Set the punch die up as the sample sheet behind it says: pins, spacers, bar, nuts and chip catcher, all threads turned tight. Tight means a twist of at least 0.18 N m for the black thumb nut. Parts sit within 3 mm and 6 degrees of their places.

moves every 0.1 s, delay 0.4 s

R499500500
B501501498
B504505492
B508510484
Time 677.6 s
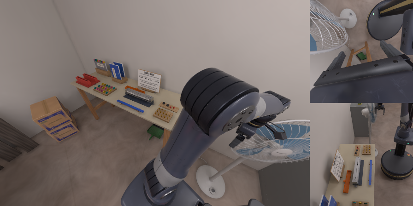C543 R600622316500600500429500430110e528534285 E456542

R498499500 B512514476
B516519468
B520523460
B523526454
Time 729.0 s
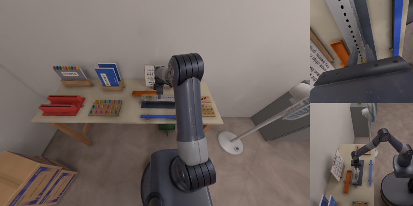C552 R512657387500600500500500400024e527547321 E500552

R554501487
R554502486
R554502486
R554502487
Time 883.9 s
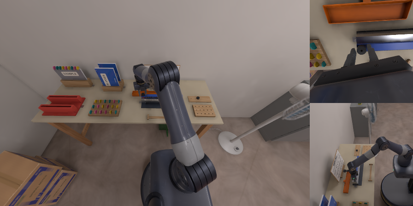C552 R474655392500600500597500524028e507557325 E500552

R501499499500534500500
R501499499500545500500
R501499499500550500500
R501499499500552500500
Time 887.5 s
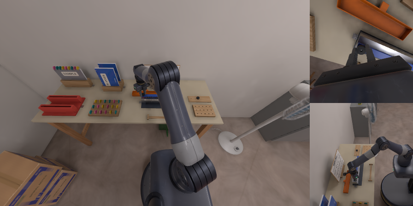C552 R473655392500600500579500562035e507557325 E500552

R501499499500466500500
R501499499500456500500
R501499499500450500500
R501499499500448500500
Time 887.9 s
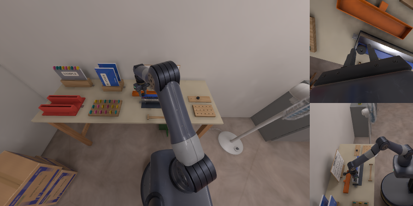C552 R474655392500600500573500568036e507557325 E500552

R501499499500447500500
R501499499500448500500
R501499499500447501500
R501499499500447501500
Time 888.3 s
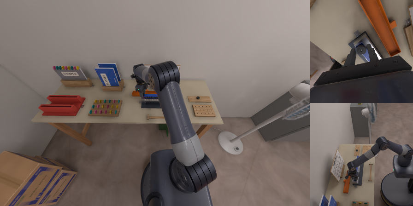C552 R474655392500600500515500599036e507557325 E500552

R501499499500448500500
R501499499500448500500
R501499499500448500500
R501499499500449500500
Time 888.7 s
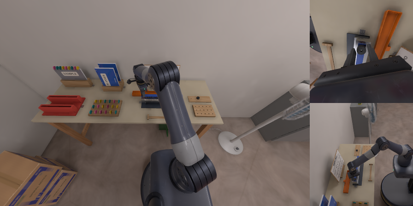C552 R474655392500600500441500581036e507557325 E500552

R501499499500448500500
R501499499500448500500
R501499499500448500500
R501499499500448500500
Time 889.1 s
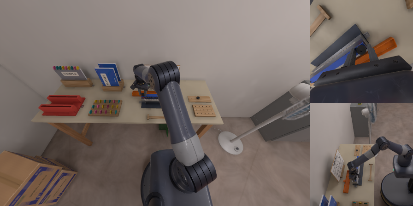C552 R474655392500600500401500516036e507557325 E500552

R501499499500448500500
R501499499500448500500
R501499499500448500500
R501499499500448500500
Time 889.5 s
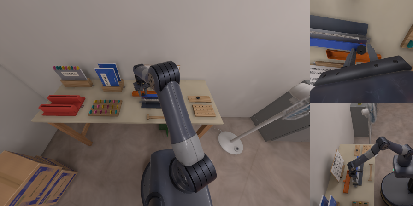C552 R474655392500600500419500441036e507557325 E500552

R501499499500448501500
R501499499500448501500
R501499500500448500500
R501499499500448500500
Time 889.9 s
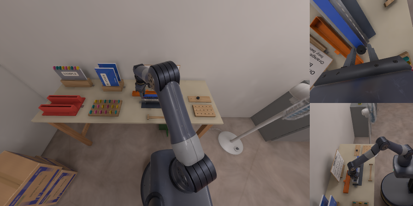C552 R474655392500600500484500401036e507557325 E500552

R501499499500448500500
R501499499500447500500
R501499499500447500500
R501499499500448501500
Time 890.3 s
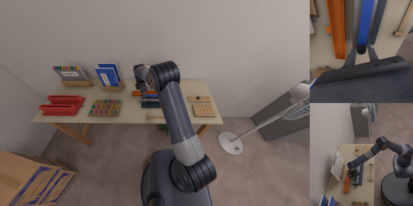C552 R474655392500600500558500418036e507558325 E500552

R501499499500455501500
R501499499500469500500
R501500499500483500500
R501500499500493500500
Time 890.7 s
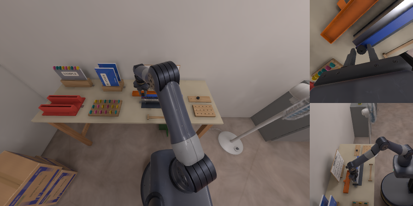C552 R474655392501600500599499484036e507558325 E500552

R501499499
hold
hold
R501499499501500500481
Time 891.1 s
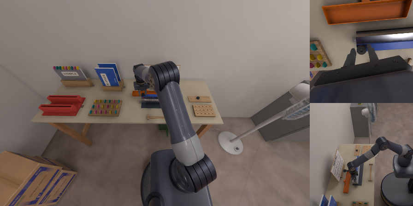C552 R474655392500600499597500524036e507558325 E500552

hold
hold
hold
R501499499500506501500
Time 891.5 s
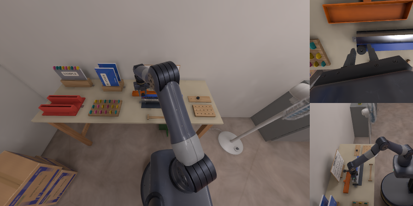C552 R474655392501600500597499524031e507558325 E500552

R501499499500517501500
R501499499500525500500
R501499499500527500500
R500499499500527500500
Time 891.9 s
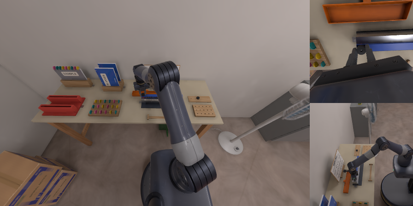C552 R474655392500600500598500521027e507558325 E500552

R500499499500527500500
R501499499500527500500
R501499499500527500500
R501499499500526500500
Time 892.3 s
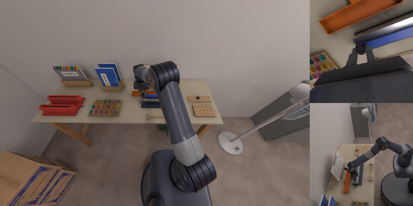C552 R474655392500600500598500483027e507558325 E500552

R501499499500527500500
R501499499500527500500
R501499499500527500500
R501499499500527500500
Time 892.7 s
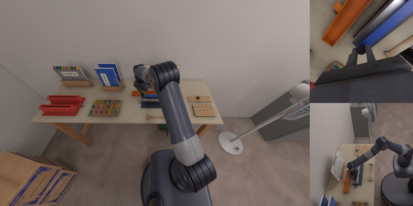C552 R474655392500600500584500446027e507558325 E500552

R501499499500527500500
R501499499500527500500
R501499499500527500500
R501499499500523500500
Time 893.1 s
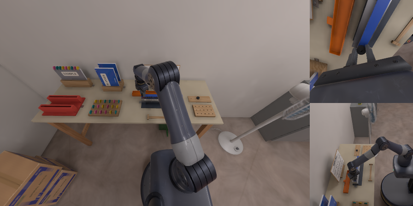C552 R474655392500600500556500417027e507558325 E500552

R501499499500516500500
R501499499500498500500
hold
hold
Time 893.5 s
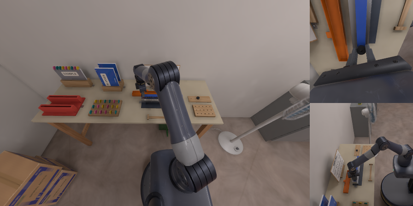C552 R474655392500600500521500402027e507558325 E500552

hold
hold
R501499499500505500500
R501499499500510500500
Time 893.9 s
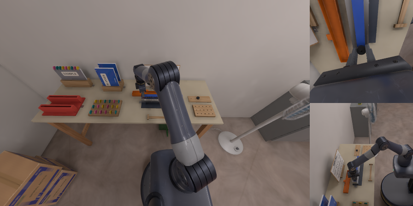C552 R474655392500600500522500402026e507558325 E500552

R501499499500512500500
R501499499500512500500
R501499499500508500500
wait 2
R501499499500501500510
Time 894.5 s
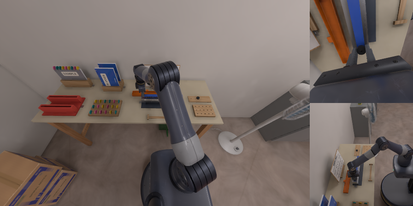C552 R474655392500600500510500401026e507558325 E500552

hold
hold
hold
hold
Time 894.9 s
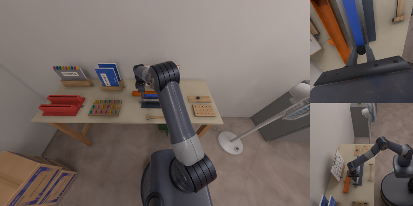C552 R474655392500600500506500400026e507558325 E500552

hold
R501492499
R503485499500500500505
R510484500
R519488501
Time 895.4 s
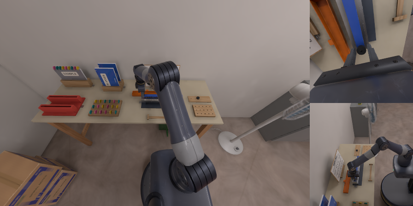C552 R474655392500600500505500400036e507558325 E500552

R533494501500501500500
R545498502
R551500503
R552500503
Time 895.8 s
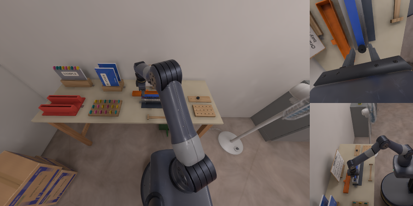C552 R478650393500600500505500400041e510555324 E500552

R552500503500501500500
R552500503
R553500503
R553501503500501500500
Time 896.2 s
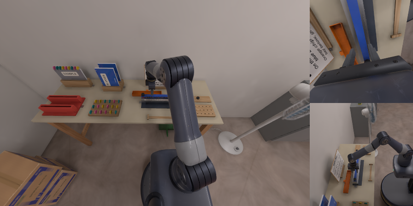C552 R498650394500600500504500400041e520551324 E500552

R552501503
R551501503
R552501502501501500500
R552501502
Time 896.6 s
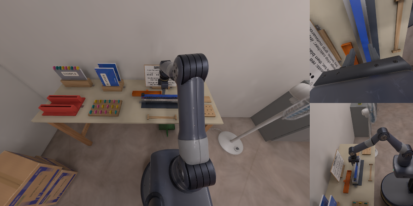C552 R521650396500600499503499400041e530549324 E500552

R553502503
R552504503500501499500
R551507502
R550511503
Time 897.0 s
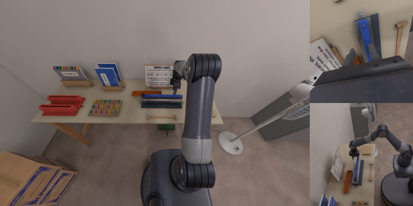C552 R543651398499600500502500400041e541550325 E500552

R549515503500501500500
R548516503
R548517502
R548518502
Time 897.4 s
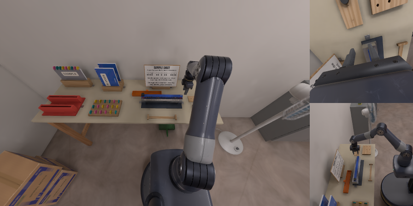C552 R565654399500600500501500400041e551554328 E500552

R540518502
R530518501500501500500
R517517500
R507516499
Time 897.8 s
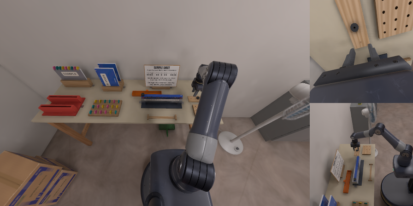C552 R586662401499600500500500400041e563563332 E500552

R501509499501500499500
hold
hold
hold
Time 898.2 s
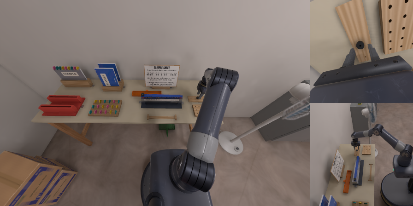C552 R594671404499600499500499400041e568571336 E500552

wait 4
R500504501500500500494
R500510502
R500513501
R500511500
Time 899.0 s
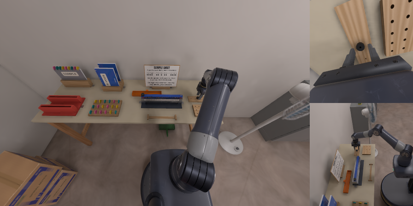C552 R594672404500600500500500400041e568571336 E500552

R500506499
hold
hold
R500499499500500500482
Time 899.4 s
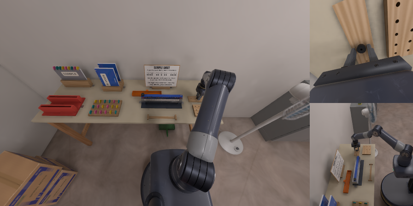C552 R594677405500600500500500400035e568575338 E500552

hold
hold
hold
hold
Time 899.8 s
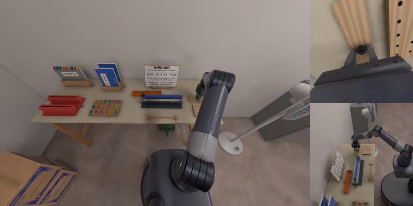C552 R594678405500600500500500400029e569575338 E500552

hold
R500492500
R499485499
R496482498500497500500
R491483497500493500500
R480482495500484500500
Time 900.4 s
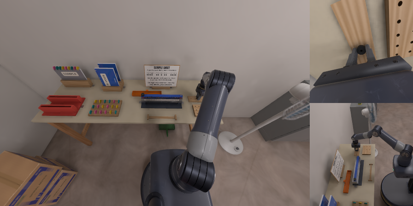C552 R595675403500600500499500400027e568573336 E500552

R469480492500475500500
R460477490500468500500
R458475489500465500500
R457474489500465501500
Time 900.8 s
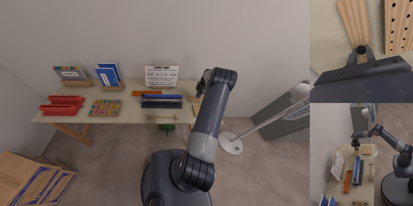C552 R590669404500600500512500401027e565568335 E500552

R458476489500466501500
R461479490500469500500
R467482491500473500500
R473486493500477501500
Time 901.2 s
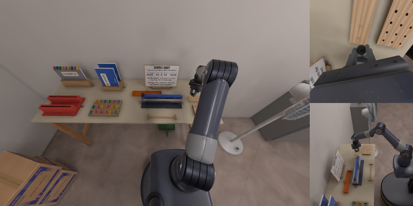C552 R573658397500600500558500419027e555555328 E500552

R476490494500480501500
R481494495500484500500
R487498495500488500500
R493503497
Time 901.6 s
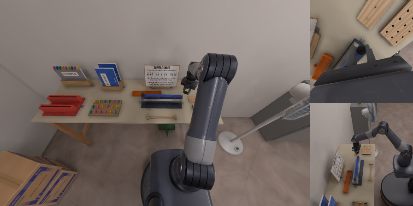C552 R558650394500600500586500450027e547548322 E500552

R496508498500498500500
R499507499
hold
hold
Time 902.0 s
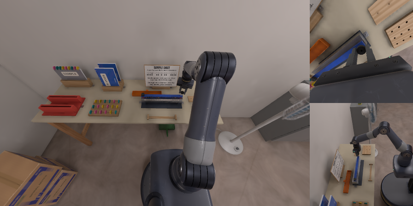C552 R552649392500600500594500466027e544546321 E500552

hold
hold
hold
R500501498
R501502497
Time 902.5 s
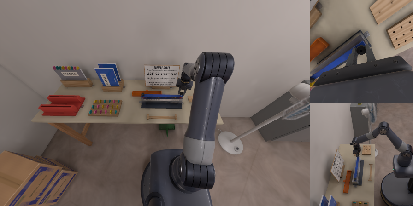C552 R551651392500600500594500467027e544547322 E500552

R501503498
R500503499
R500504499
R500503499
R500503499
R500502499
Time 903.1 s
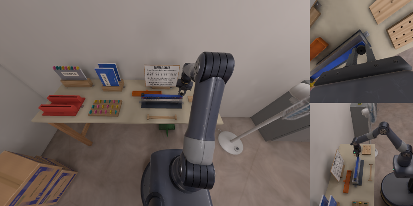C552 R551653391500600500594500467027e544547322 E500552

hold
hold
hold
R501500499500514500500
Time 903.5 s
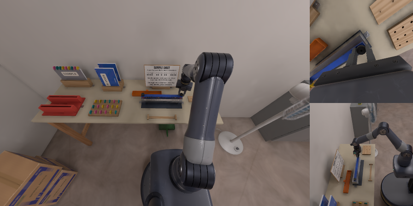C552 R551654392500600500594500467027e544548323 E500552

R501500499500529500500
R501500499500541500500
R501500498500547500500
R501500498500551500500
R501500498500552500500
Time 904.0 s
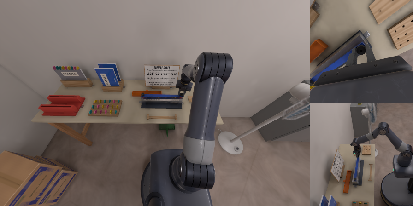C552 R551654392500600500588500453027e544548323 E500552

R501500498500552500500
R501500498500552500500
R501500498500552500500
R501500498499552500500
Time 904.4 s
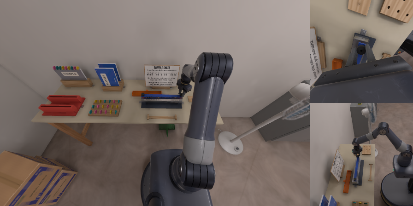C552 R551654392500600500537500407027e545548323 E500552

R501500498499552500500
R501499498500552500500
R501499498500553500500
R501499498499552500500
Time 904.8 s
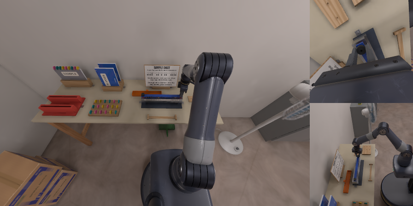C552 R551654392500600500461500408027e545548323 E500552

R501499498499552500500
R501499498500552500500
R500499497500552501500
R500499497499552501500
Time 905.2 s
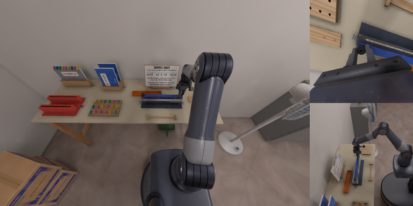C552 R551654392500600500408500462027e545548323 E500552

R500499497499553501500
R500499498500552501500
R500499498500552500500
R500499498500551501500
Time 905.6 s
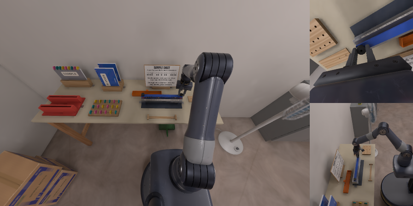C552 R551654392500600500408500538027e544548322 E500552

R500499498500551501500
R500499498500552500500
R500499498500552500500
R500499498500552500500
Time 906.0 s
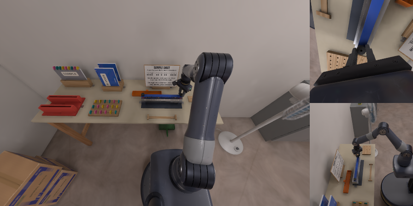C552 R551654392500600500461500592027e545548322 E500552

R500499498500552500500
R500499498500552500500
R500499498499553500500
R500499498499550501500
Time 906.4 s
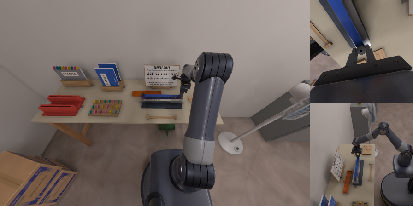C552 R551654392500600500537500593027e544548322 E500552

R500499498500538500500
R500499498500524500510
R500499498500512501509
hold
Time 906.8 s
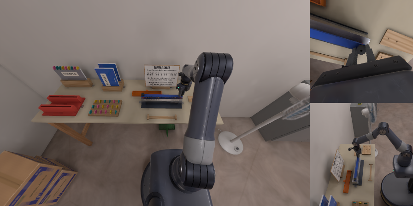C552 R551654391500600500592500540027e544548323 E500552

R500499500500500500500
R500499500500497500500
R500499499500486500500
R501499499500473500500
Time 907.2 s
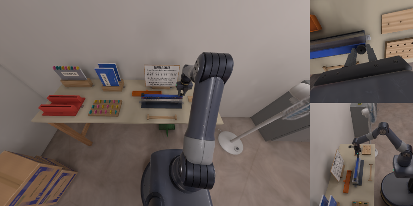C552 R551654391499600500600501509036e545548322 E500552

R501499499500460500500
R500500499500452500500
R500500499501449500500
R500499499501448500500
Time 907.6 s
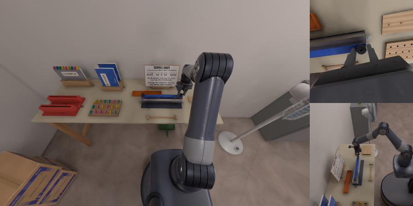C552 R551654391499600500597501524036e545548323 E500552

R501499499500447500500
R500499499500447500500
R500499499500448500500
R500499499500448500500
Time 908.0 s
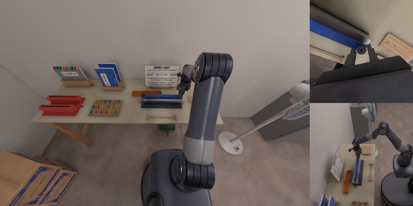C552 R551654391500600500558500581036e545548323 E500552

R500500500500448500500
R500500500500448501500
R500499499501447501500
R501499499501448500500
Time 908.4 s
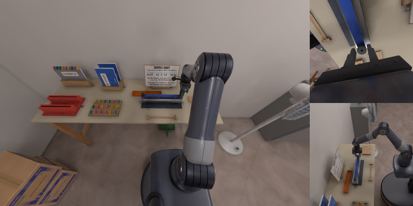C552 R551654391500600500483500599036e544548323 E500552

R501499499500448500500
R500499499500447500500
R500499499500448500500
R500499499501449500500
